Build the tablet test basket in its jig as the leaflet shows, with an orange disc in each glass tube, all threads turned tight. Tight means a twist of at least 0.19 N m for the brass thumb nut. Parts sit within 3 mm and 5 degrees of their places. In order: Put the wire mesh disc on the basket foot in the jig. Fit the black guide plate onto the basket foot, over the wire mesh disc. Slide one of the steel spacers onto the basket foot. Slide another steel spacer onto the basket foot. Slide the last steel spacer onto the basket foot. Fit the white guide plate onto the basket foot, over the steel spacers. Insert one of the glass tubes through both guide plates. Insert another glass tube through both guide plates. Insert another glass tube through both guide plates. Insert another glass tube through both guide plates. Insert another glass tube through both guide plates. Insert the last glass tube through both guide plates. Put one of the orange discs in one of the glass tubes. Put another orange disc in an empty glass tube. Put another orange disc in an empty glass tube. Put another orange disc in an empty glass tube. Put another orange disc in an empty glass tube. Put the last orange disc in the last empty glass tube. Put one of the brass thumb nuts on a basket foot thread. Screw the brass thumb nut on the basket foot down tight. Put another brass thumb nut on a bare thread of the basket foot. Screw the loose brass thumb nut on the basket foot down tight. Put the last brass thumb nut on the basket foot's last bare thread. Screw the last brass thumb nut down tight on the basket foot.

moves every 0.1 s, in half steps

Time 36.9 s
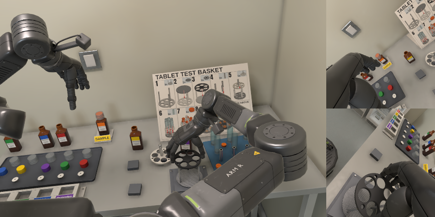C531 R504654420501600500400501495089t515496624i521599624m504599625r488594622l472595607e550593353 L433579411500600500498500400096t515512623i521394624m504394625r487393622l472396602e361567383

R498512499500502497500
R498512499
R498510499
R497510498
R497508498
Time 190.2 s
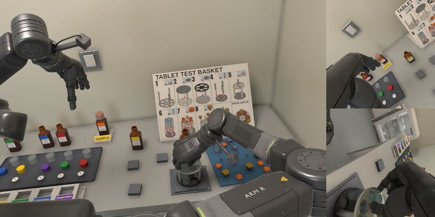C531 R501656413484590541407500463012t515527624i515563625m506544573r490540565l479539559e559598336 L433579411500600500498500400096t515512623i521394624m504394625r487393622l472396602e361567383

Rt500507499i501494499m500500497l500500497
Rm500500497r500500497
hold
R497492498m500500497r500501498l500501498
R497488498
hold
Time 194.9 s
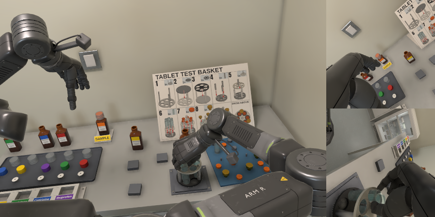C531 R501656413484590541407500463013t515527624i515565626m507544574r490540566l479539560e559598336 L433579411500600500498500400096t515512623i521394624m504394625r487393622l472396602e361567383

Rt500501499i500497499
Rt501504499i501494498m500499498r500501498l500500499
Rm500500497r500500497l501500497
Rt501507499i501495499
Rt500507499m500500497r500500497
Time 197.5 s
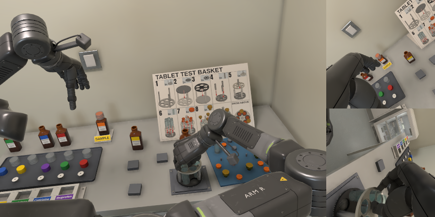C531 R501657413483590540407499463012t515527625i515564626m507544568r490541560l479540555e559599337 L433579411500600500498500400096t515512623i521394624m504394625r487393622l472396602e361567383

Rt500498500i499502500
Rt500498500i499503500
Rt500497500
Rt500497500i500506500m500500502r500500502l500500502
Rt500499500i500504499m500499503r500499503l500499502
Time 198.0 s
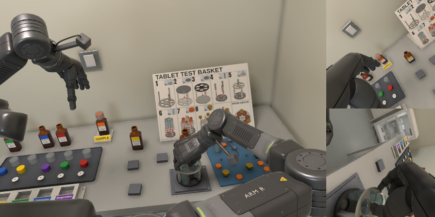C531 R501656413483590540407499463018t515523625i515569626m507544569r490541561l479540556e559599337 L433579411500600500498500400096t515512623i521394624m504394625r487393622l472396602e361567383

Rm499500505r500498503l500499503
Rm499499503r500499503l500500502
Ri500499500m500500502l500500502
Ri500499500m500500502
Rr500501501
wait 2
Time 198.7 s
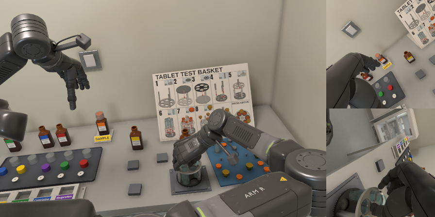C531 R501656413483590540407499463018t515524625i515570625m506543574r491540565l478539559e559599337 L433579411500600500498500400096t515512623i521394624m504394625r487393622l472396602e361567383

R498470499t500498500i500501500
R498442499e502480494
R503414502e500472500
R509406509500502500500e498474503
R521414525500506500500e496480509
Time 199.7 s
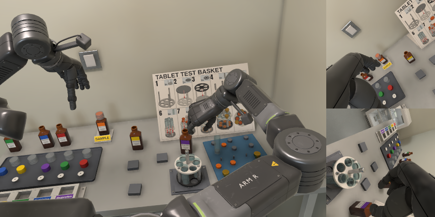C531 R516633430488590542403499474020t515522625i515571625m506543574r491541566l478539559e555592344 L433579411500600500498500400096t515512623i521394624m504394625r487393622l472396602e361567383

R565530571501514498500e469504554
R563542570501514498500
R558552566501514498500
R550562558501512498500
R538562542502510497500
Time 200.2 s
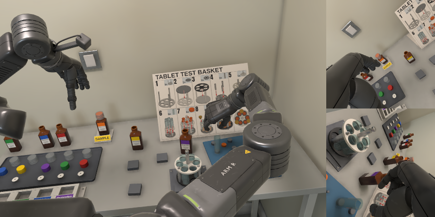C531 R533646449493590543401499486020t515522625i515571625m506543574r491541566l478539559e545597359 L433579411500600500498500400096t515512623i521394624m504394625r487393622l472396602e361567383

R524554525
R510532510501504498500
hold
hold
hold
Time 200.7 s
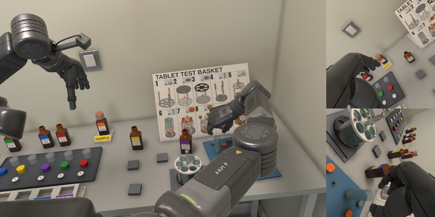C531 R535652451495590544401500488020t515522625i515571625m506543574r491541566l478539559e541601364 L433579411500600500498500400096t515512623i521394624m504394625r487393622l472396602e361567383

hold
R496510499
R496522499
R496530499
R498524499
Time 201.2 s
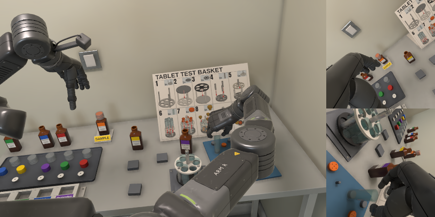C531 R535657452495590544401500488020t515522625i515571625m506543574r491541566l478539559e540603365 L433579411500600500498500400096t515512623i521394624m504394625r487393622l472396602e361567383

R498514496
hold
hold
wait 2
Rt500506500i500495500
hold
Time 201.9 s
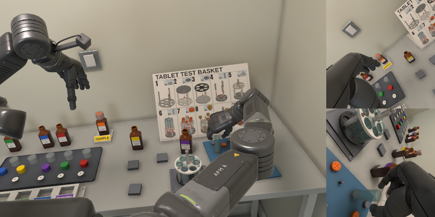C531 R535659452495590544401500489020t515522625i515571625m506543574r491541566l478539559e540604365 L433579411500600500498500400096t515512623i521394624m504394625r487393622l472396602e361567383

Rt500506500i500495500
Rt500505500i500495500
Rt500505500i500495500
Rt500502499i500498499
Rt501504498i501495498m500500498r499500499l501500499
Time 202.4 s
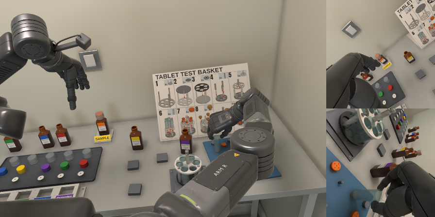C531 R535659452495590544401500488011t515528625i515566626m506543574r491541566l478539559e540604365 L433579411500600500498500400096t515512623i521394624m504394625r487393622l472396602e361567383

Rm500500497r499500497l501500497
Rt501506499i501494499
Rm500500497r500500497
R497488498m500500497r500501498l500501498
R497470498
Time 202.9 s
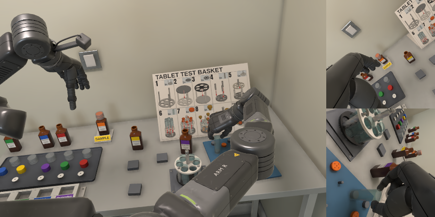C531 R535658452495590544401500488011t515528624i516565625m506544570r490541562l479539556e540604365 L433579411500600500498500400096t515512623i521394624m504394625r487393622l472396602e361567383

R496448495
R494428491500498500500e511462491
R487416481500492500500e516452482
R476404465500486500500e525454469
R463406446500480500500e535460458
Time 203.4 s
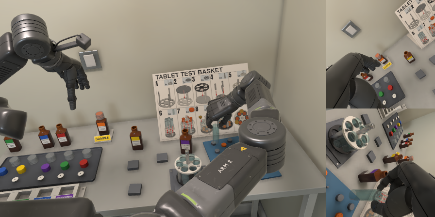C531 R532641448492590544401500483011t515529625i516565625m506543569r490541561l478540555e544594360 L433579411500600500498500400096t515512623i521394624m504394625r487393622l472396602e361567383

R456416431500474500500
R448430421498470499500
R442442416500468500500
R440456412500466500500
R436468407499462502500
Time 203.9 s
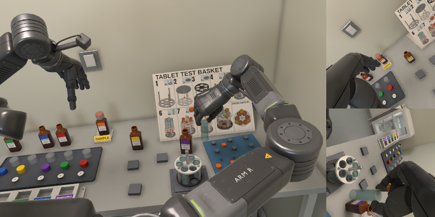C531 R521625431484590541408501462011t515529625i516565625m506543569r490541561l478540555e553589347 L433579411500600500498500400096t515512623i521394624m504394625r487393622l472396602e361567383

R440484415499466502500e517496466
R448498428499470502500
R466518451499480502500
R481540474
R493556493
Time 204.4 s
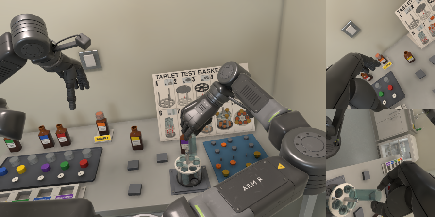C531 R509626413474590536420500441011t515529625i516565625m506543569r490541561l478540555e557590341 L432579411500600500498500400096t515512623i521394624m504394625r487393622l472396602e361567383

R497564498
R497550498500498500500
R497524498
hold
hold
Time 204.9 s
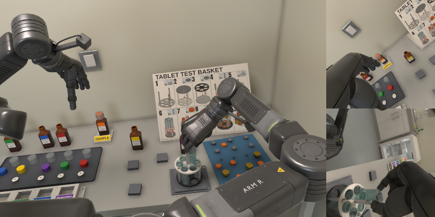C531 R508637413473590535420500440011t515529625i516565625m506543569r490541561l478540555e557594340 L433579411500600500498500400096t515512623i521394624m504394625r487393622l472396602e361567383

hold
R498508499
R497518500498500499500
R497516500
hold
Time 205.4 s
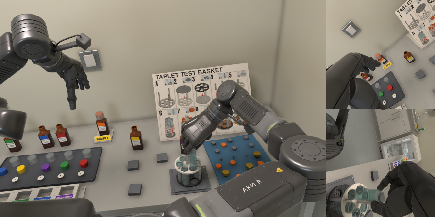C531 R508639414474590534420500440011t515529625i516565625m506543569r490541561l478540555e557595341 L433579411500600500498500400096t515512623i521394624m504394625r487393622l472396602e361567383

R497498498
hold
hold
hold
hold
R496498499
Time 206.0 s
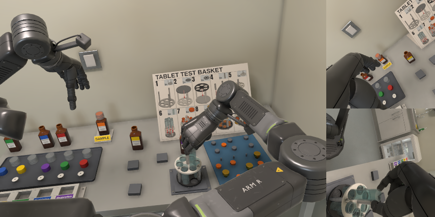C531 R508640414474590535420500440011t515529625i516565625m506543569r490541561l478540555e557595341 L433579411500600500498500400096t515512623i521394624m504394625r487393622l472396602e361567383

hold
hold
hold
R497500498
R497504498
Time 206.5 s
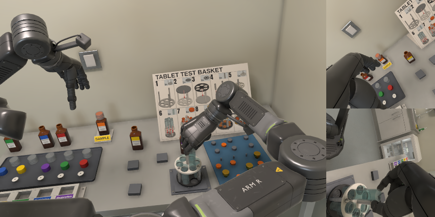C531 R508640414474590535420500440011t515529625i516565625m506543569r490541561l478540555e557595341 L433579411500600500498500400096t515512623i521394624m504394625r487393622l472396602e361567383

R498506499
R498504499
R497502498
R498500496
hold
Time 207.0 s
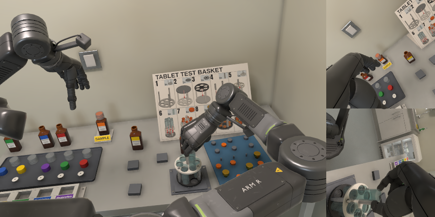C531 R508641414474590535420500440011t515529625i516565625m506543569r490541561l478540555e557595341 L433579411500600500498500400096t515512623i521394624m504394625r487393622l472396602e361567383

hold
hold
R497514498i500496499m500500499r500500499e500498500
R497530498503500500500t501504499e501502498
R500538497m500500501r500500501
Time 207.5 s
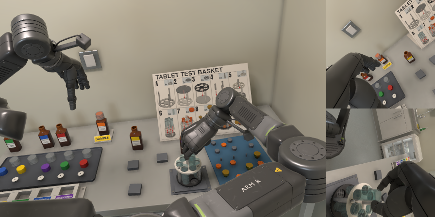C531 R508646414474590535420500440011t515528625i515565625m506543568r490541561l478540555e557595341 L433579411500600500498500400096t515512623i521394624m504394625r487393622l472396602e361567383

R501538496t500504499i500497499l500500501
R500540497501500498500t500504499
R500538497m500500501r500500501
R498522499t500503500m500500501l501499501
hold
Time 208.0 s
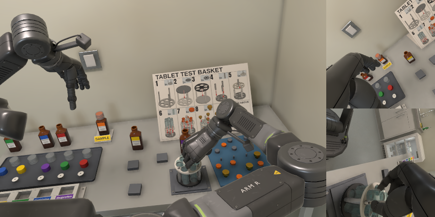C531 R508654414474590536420501440011t515529625i515566625m507543570r490541562l479540557e557598341 L433579411500600500498500400096t515512623i521394624m504394625r487393622l472396602e361567383

Rm500500501r500500501
hold
Rt500503499i500497500
R497498500500500497500m500500501
R496498499497500493500l500500501
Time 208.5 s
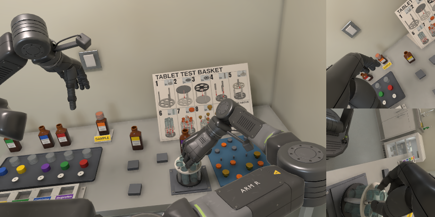C531 R508654414475590536420502440011t515529624i515566626m507543571r490541563l479539557e557598341 L433579411500600500498500400096t515512623i521394624m504394625r487393622l472396602e361567383

R496498499497500493500
hold
hold
hold
R498498499497500500500
hold
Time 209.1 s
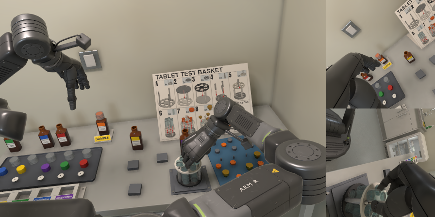C531 R508654414477591534420502440011t515529624i515566626m507543571r490541563l479539558e556598342 L433579411500600500498500400096t515512623i521394624m504394625r487393622l472396602e361567383

hold
hold
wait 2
Rt500501500i500498500
Rt500501500i500499500
Rt500499500i500501500
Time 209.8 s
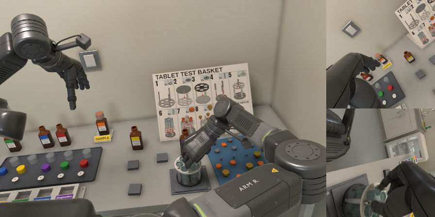C531 R508654414477591533420502440011t515529625i515567626m507543571r490541563l479539558e556598343 L433579411500600500498500400096t515512623i521394624m504394625r487393622l472396602e361567383

Rt500498500i500502500
Rt500497500i500502500
Rt500496500i500503500
Rt500495500i500504500
Rt500495500i500505499
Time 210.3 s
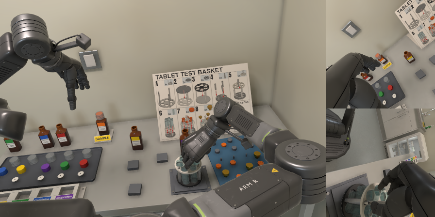C531 R508654414477591533420502440015t515526624i515570626m507543572r490541563l479539558e556598343 L433579411500600500498500400096t515512623i521394624m504394625r487393622l472396602e361567383

Rt500495500
hold
Rt500496500i500500501
Ri500499501
Rt500498500
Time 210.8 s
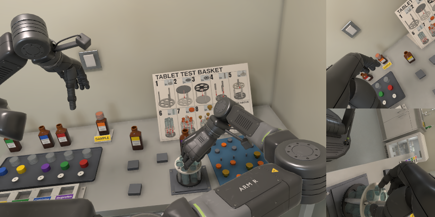C531 R508654414477591533420502440022t515521624i515573626m507543572r490541563l479539558e556598343 L433579411500600500498500400096t515512623i521394624m504394625r487393622l472396602e361567383

Rt500502501i500498500m500500501r500500501
hold
R498496499i500498499
R504486495502500501500t500502500
R510474493
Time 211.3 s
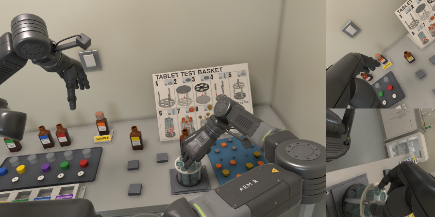C531 R508654414477591533420502440019t515523625i515571626m507543572r490541564l479539558e557598342 L433579411500600500498500400096t515512623i521394624m504394625r487393622l472396602e361567383

R524478483502500504500l500500501
R535498476503500507500m500500501r500499501
R529520484i500499500
R512528501m500500502r500500501
R498520506500500500500r500500501l501500501
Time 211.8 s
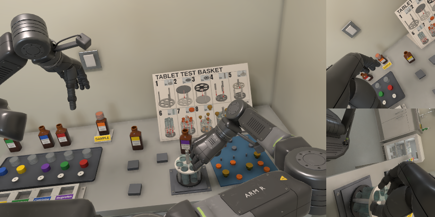C531 R515655411474590535420500440018t515524625i515570625m507543573r490540565l478539559e559599338 L433579411500600500498500400096t515512623i521394624m504394625r487393622l472396602e361567383

hold
R497498500
Re499492502
hold
hold
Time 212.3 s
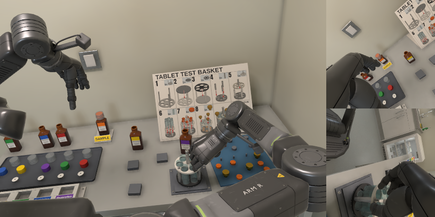C531 R514656412474590535420500440018t515524625i515570625m507543574r490540566l479539560e558598339 L433579411500600500498500400096t515512623i521394624m504394625r487393622l472396602e361567383

hold
hold
hold
R497496500
hold
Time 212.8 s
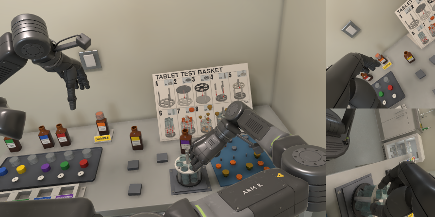C531 R514656412474590535420500440018t515524625i515570625m507543574r490540566l479539560e558598339 L433579411500600500498500400096t515512623i521394624m504394625r487393622l472396602e361567383

hold
hold
R498498499
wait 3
R497498500
hold
hold
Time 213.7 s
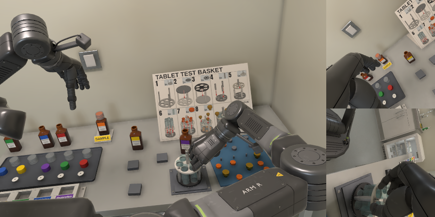C531 R514656412474590535420500440018t515524625i515570625m507543574r490540566l479539560e558598339 L433579411500600500498500400096t515512623i521394624m504394625r487393622l472396602e361567383

hold
hold
R498496499
hold
hold
hold
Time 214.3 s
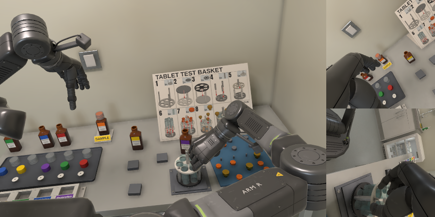C531 R514656412474590535420500440018t515524625i515570625m507543574r490540566l479539560e558598339 L433579411500600500498500400096t515512623i521394624m504394625r487393622l472396602e361567383

hold
R497498500
hold
hold
hold
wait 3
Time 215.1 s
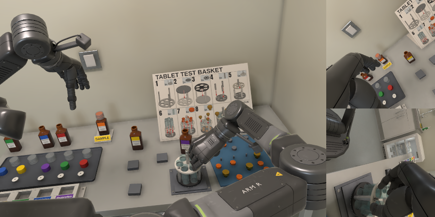C531 R514656413474590535420500440018t515524625i515570625m507543574r490540566l479539560e558598340 L433579411500600500498500400096t515512623i521394624m504394625r487393622l472396602e361567383

R497498500
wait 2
R498496499
hold
Ri499498501
hold
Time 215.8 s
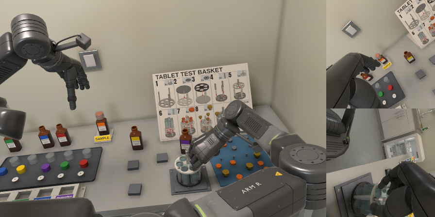C531 R514656413474590535420500440018t515524625i515571626m507543574r490540566l479539560e558598340 L433579411500600500498500400096t515512623i521394624m504394625r487393622l472396602e361567383

hold
R499492487i500498499
R500484480
R493474485i500500499
R480468500500500497500i500501500
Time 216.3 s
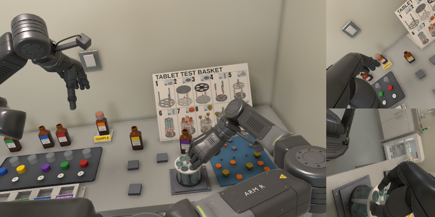C531 R514652411474590535420501440017t515524625i515568625m507543574r490540566l479539560e559598338 L433579411500600500498500400096t515512623i521394624m504394625r487393622l472396602e361567383

R466476513496500495500
R460488518497500493500i500501500
R472496512
hold
R500496497500500500500
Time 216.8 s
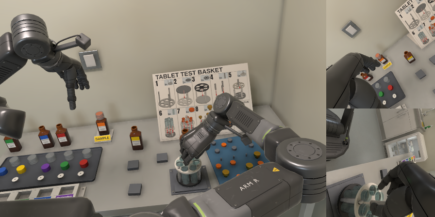C531 R508650414477591534420502440017t515524625i515569625m507543574r490540566l479539560e557597342 L432579411500600500498500400096t515512623i521394624m504394625r487393622l472396602e361567383

hold
hold
R501486498t500499500i500501500
R511474498500502500500
R537478500500506500500
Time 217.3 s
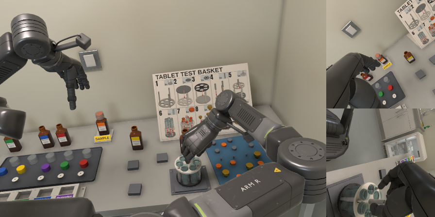C531 R510647414477591534419502441018t515523625i515570625m507543574r490540566l479539560e557596342 L432579411500600500498500400096t515512623i521394624m504394625r487393622l472396602e361567383

R562492500500508503500
R583508501500510503500e508500481
R596520500500512503500e507504483
R599532502502512501500e504508491
R595540502502512501500
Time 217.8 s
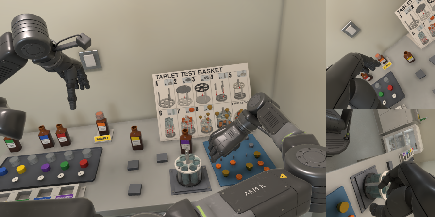C531 R533652415478590537414500449019t515523625i515570625m507543574r490540566l479539560e559597338 L433579411500600500498500400096t515512623i521394624m504394625r487393622l472396602e361567383

R588550501502512501500
R577556499502510501500
R554558500502506501500
R533554499500504500500
R513532499
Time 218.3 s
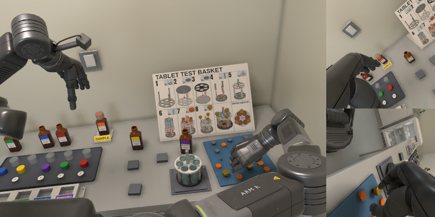C531 R549667415479590539411499455019t515523625i515570625m507543574r490540566l479539560e557603340 L433579411500600500498500400096t515512623i521394624m504394625r487393622l472396602e361567383

hold
hold
R497496498
hold
R497506498
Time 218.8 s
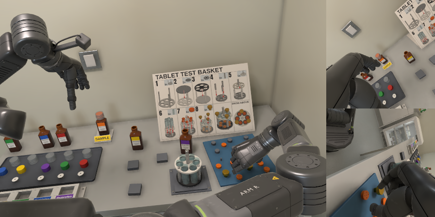C531 R549667415480590539411499455019t515523625i515570625m507543574r490540566l479539560e557604341 L433579411500600500498500400096t515512623i521394624m504394625r487393622l472396602e361567383

R496522499
R496534499
R496536499
R497528498
hold
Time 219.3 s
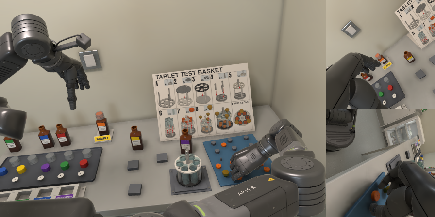C531 R548675415480590539411499455019t514523625i515570625m507543574r490540566l479539560e556607342 L433579411500600500498500400096t515512623i521394624m504394625r487393622l472396602e361567383

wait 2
R498498499
Rt501504500i500497500
Rt501506500i500495500
hold
Rt500507500i500495500
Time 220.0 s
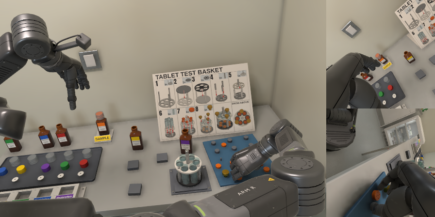C531 R548675415480590539411500455014t514526625i515566625m507543574r490540566l479539560e556607343 L433579411500600500498500400096t515512623i521394624m504394625r487393622l472396602e361567383

Rt501507499i501495500
Rt501507499i501495500
Rt501506499i500495500
Rt501503499i500497499m499500499
Ri500497499m500500498r500500498l500500498
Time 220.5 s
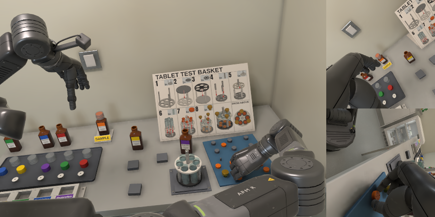C531 R548675415480590539411499455007t515531625i515563626m507543574r490540566l479539560e556607343 L433579411500600500498500400096t515512623i521394624m504394625r487393622l472396602e361567383

Rm500500497
R498494499t500503499r500500497l500500498
R497476498m500500498l500500498
R495450496
R485422497
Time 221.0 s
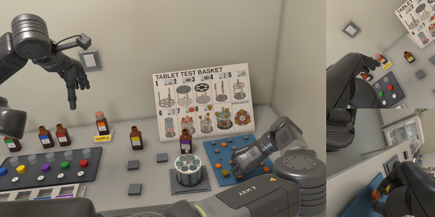C531 R548671415480590539411499455008t515530624i515563626m507543571r490540563l479539557e557605341 L433579411500600500498500400096t515512623i521394624m504394625r487393622l472396602e361567383

R468408497e514462478
R444408496
R423418494
R404438493
R394458493
